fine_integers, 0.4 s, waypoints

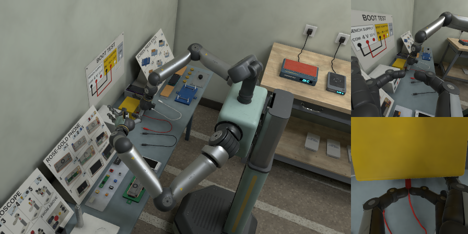R 629 -125 32, 23 -1 -97, 3 -100 2, 0, tips 0 -11 129, 23 78 145, 0 7 131, -23 78 145. L 550 194 341, 23 -95 -21, -97 -23 -2, 16, tips 0 18 129, 23 -102 129, 0 -16 131, -23 -102 129. Base. Camera -1 1288 1473, 21 -70 -68, -93 -36 9
62950,-12544,3188,31051,544,3553,16,0,-1133,12865,2303,7810,14473,0,653,13097,-2303,7835,14469,55046,19386,34078,15475,-12381,12687,1581,0,1799,12900,2303,-10238,12925,0,-1551,13055,-2303,-10238,12925,0,0,0

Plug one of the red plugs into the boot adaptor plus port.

63025,-12587,3165,31072,539,3652,1015,0,-1678,12911,2303,9752,13305,0,1418,13038,-2303,9878,13201,55205,19374,33991,15482,-12388,12682,1574,0,1798,12882,2303,-10289,12961,0,-1580,13070,-2303,-10289,12961,52,-2,2
